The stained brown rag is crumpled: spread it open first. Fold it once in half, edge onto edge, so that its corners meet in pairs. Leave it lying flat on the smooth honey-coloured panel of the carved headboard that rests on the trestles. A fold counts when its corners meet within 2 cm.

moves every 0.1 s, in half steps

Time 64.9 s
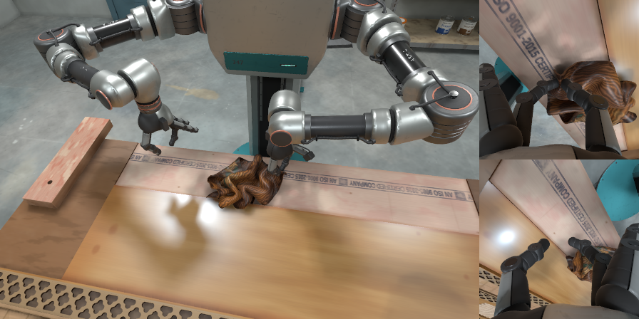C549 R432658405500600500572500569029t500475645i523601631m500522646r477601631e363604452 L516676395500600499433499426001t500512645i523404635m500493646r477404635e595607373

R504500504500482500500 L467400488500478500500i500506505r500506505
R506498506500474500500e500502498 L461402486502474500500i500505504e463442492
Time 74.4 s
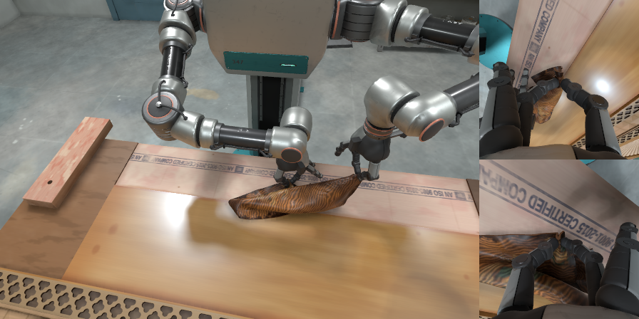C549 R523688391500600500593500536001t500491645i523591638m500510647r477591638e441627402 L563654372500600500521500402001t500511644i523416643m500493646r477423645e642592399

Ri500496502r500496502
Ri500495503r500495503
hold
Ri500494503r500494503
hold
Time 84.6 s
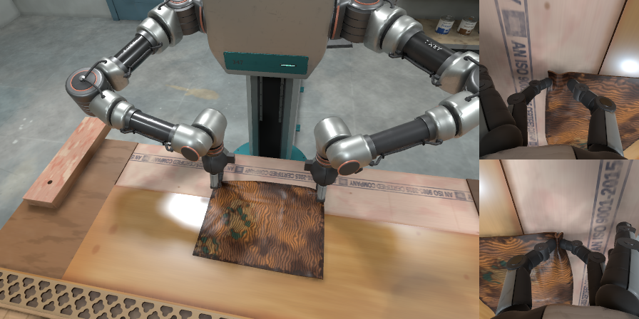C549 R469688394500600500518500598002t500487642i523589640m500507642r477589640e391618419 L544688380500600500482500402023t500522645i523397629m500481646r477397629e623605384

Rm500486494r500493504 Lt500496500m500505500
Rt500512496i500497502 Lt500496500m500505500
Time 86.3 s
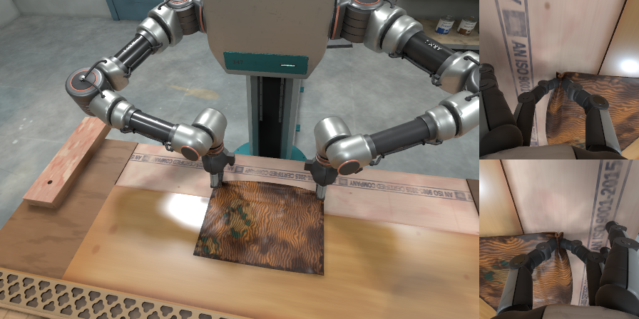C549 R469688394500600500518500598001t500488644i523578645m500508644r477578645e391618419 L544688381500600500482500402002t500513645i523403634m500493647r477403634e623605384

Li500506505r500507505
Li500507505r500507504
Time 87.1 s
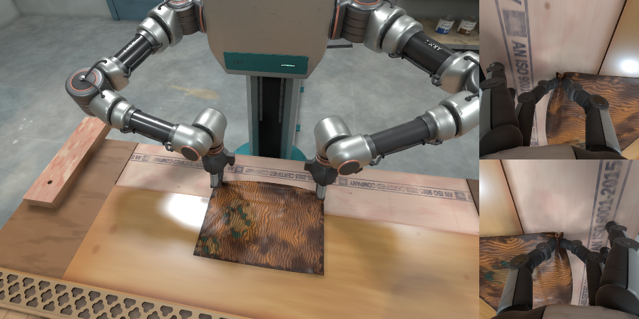C549 R469688394500600500518500598001t500488644i523578645m500508644r477578645e391618419 L544688381500600500482500402002t500513645i523413641m500493647r477419644e623605384

Lr500503501
hold
hold
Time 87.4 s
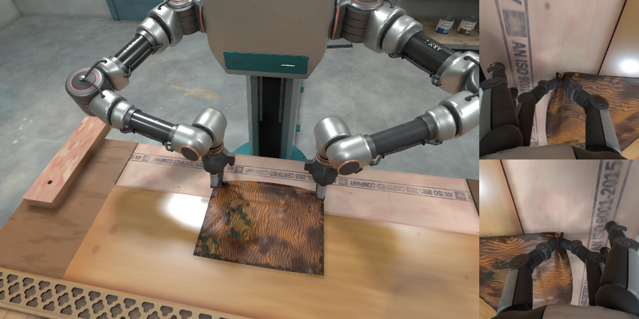C549 R469688394500600500518500598001t500488644i523578645m500508644r477578645e391618419 L544688381500600500482500402002t500513645i523413641m500493647r477422645e623605384

R500494496 L500498496
R498486494 L500488494
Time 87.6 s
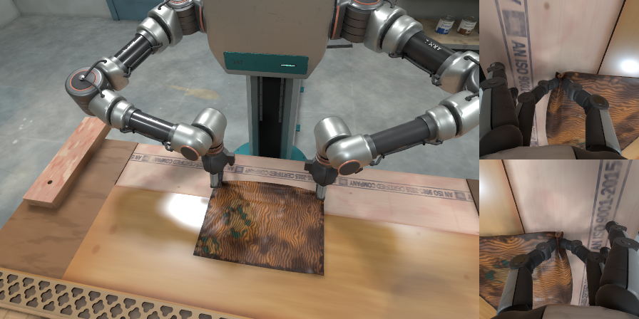C549 R469687394500600500518500598001t500488644i523578645m500508644r477578645e391617419 L544687380500600500482500402002t500513645i523413641m500493647r477422645e623605384

R497466486 L497466486
R497444478 L497444476
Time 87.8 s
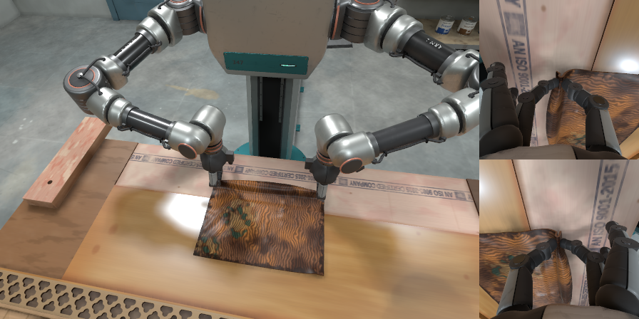C549 R469683392500600500518500598001t500488644i523578645m500508644r477578645e390616419 L543683378500600500482500402002t500513645i523413641m500493647r477422645e623603384

R494436464 L494436462
R491436448 L491436450
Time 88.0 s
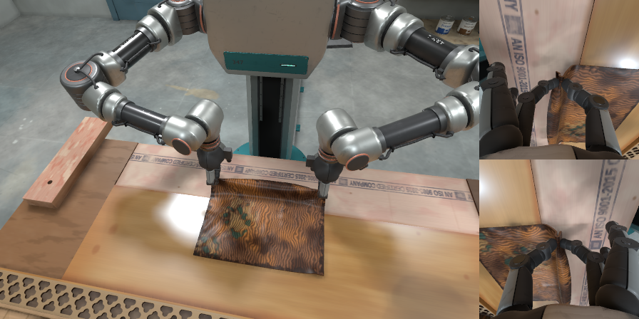C549 R468676388500600500518500598001t500488644i523578645m500508644r477578645e390612418 L543676374500600500482500402002t500513645i523413641m500493647r477422645e623600384

R488446433 L488446435e483468491
R487456421 L485458421
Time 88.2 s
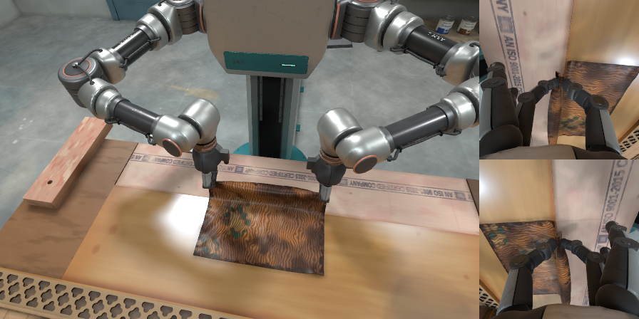C549 R466670380500600500518500598001t500488644i523578645m500508644r477578645e391608417 L541670366500600500482500402002t500513645i523413641m500493647r477422645e622597383

R485474415 L485474415
R485492413 L485492415
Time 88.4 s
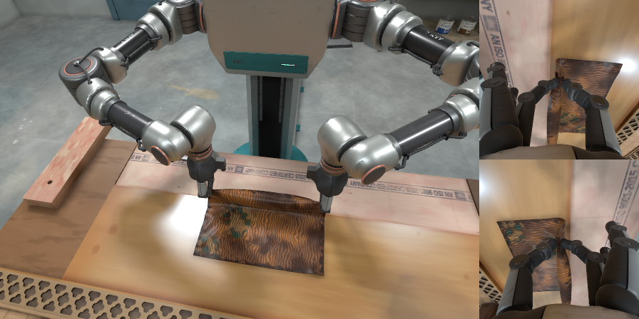C549 R465668370500600501518499598001t500488644i523578645m500508644r477578645e394607415 L539668357500600500482500402002t500513645i523413641m500493647r477422645e618596381

R487514415 L487514415
R485532419 L485532419
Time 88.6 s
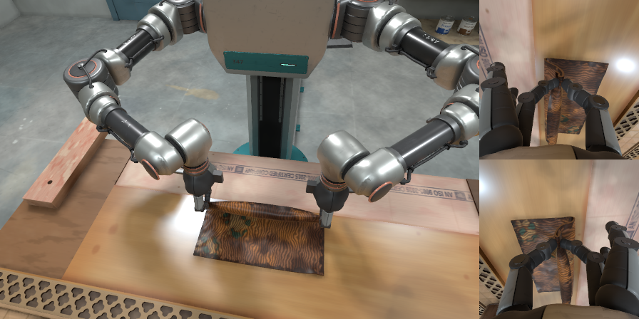C549 R463669361501600501518499598001t500488644i523578645m500508644r477578645e397607413 L538670347500600501482501402002t500513645i523413641m500493647r477422645e614597379

R486544429 L488542429
R488548441 L488546439
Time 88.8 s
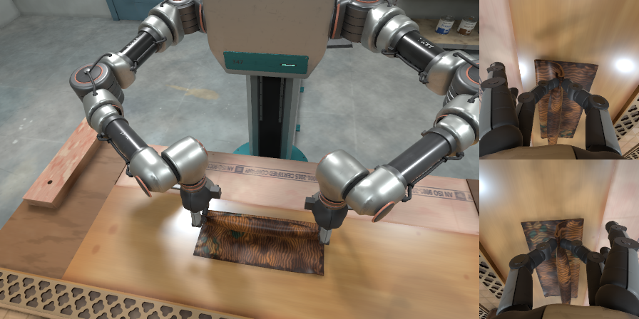C549 R461674354501600501518499598001t500488644i523578645m500508644r477578645e401609411 L536674340500600501482501402002t500513645i523413641m500493647r477422645e610600377

R493546452 L491546452
R494544464 L494544464
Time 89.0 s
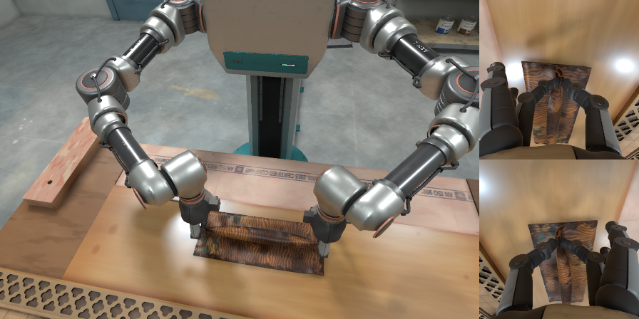C549 R461679349501600501518499598001t500488644i523578645m500508644r477578645e404612409 L535679335500600501482501402002t500513645i523413641m500493647r477422645e606602376

R497536476 L497534476
R497524484 L499524484
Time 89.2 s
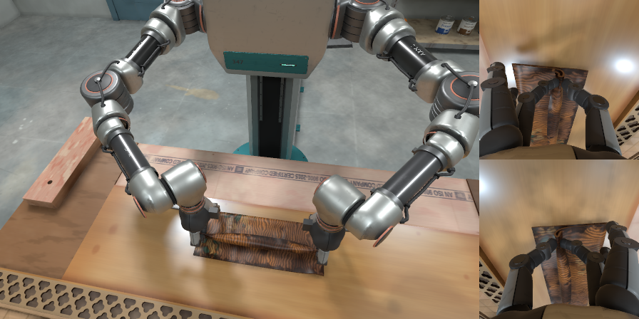C549 R460682346501600501518499598001t500488644i523578645m500508644r477578645e406614409 L535682333500600500482500402002t500513645i523413641m500493647r477422645e604605375

R500512492 L500512492
hold
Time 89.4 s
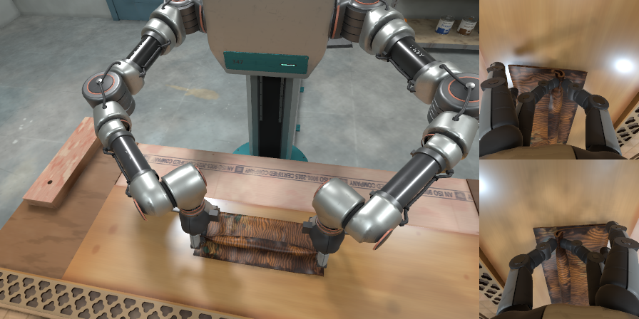C549 R460683346500600500518500598001t500488644i523578645m500508644r477578645e407614408 L535683332500600500482500402002t500513645i523413641m500493647r477422645e603606375

L500500500
hold
hold
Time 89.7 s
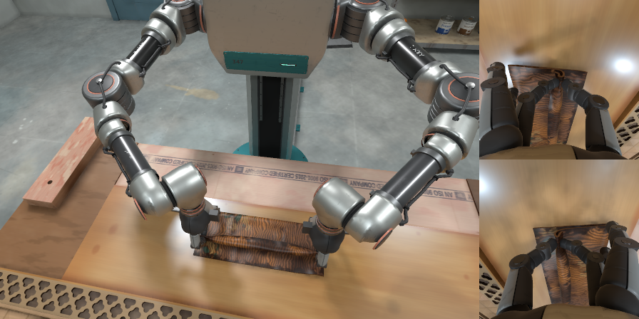C549 R460683346500600500518500598001t500488644i523578645m500508644r477578645e407614408 L535683332500600500482500402002t500513645i523413641m500493647r477422645e603606375

Rt500509496i500505498m500487494r500504498 Lt500488494i500497498m500518489r500495498
Rt500498499i500514492m500501499r500514492 Lt500500498i500490493m500501496r500485492
Rt500489501i500520488m500513502r500519488 Lt500510500m500487499r500482489
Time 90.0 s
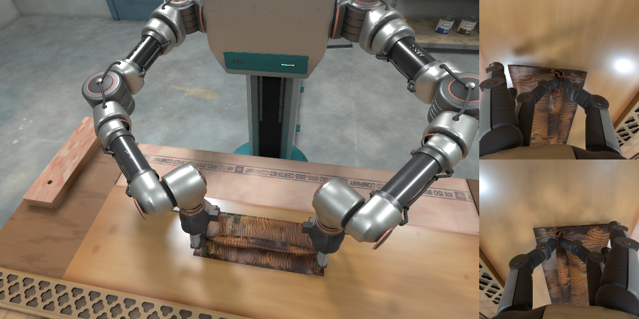C549 R460683346500600500518500598002t500488644i523582643m500508644r477582643e407614408 L535683332500600500482500402002t500512644i523410640m500493647r477417643e603606375

Rt500487501i500515490m500516503r500514491 Lt500513500m500484500r500480486
Rt500487501i500513490m500516503r500513491 Lt500514501i500495496m500483501r500487490
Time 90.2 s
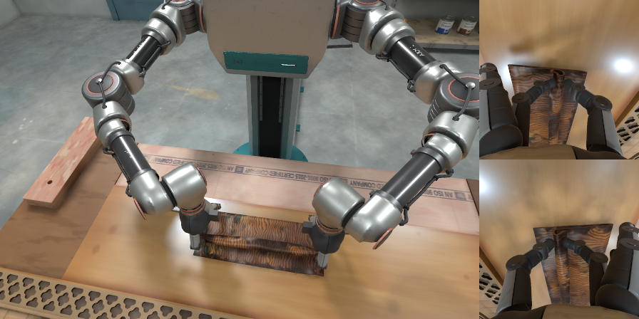C549 R460683346500600500518500598017t500482645i523595636m500516646r477593636e407614408 L535683332500600500482500402016t500518644i523404635m500485646r477406636e603606375

Rt500493500m500508501r500508494 Lt500507501i500495496m500491501
Rt500497500i500506495m500502500r500506495 Lt500503500m500497500r500497497
